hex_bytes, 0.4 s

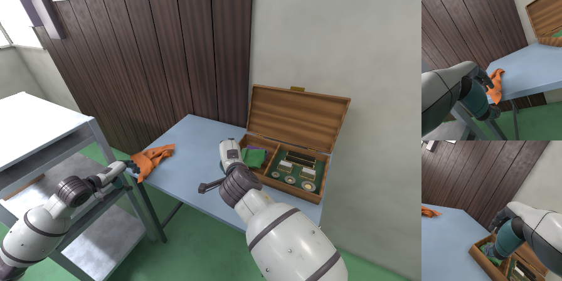R 22 512 536, -1 82 57, 3 -57 82, 44, tips 21 26 153, 30 90 154, 6 90 154. L -406 660 598, 23 90 37, -23 42 -88, 56, tips 21 -20 153, 30 -96 155, 6 -96 155. Base. Camera 1554, -5 61 79, 100 8 0

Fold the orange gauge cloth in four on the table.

800800800800800800A178008008008008008008008008007A58F4821AF78A38A5862800800800800800800800800800800800800
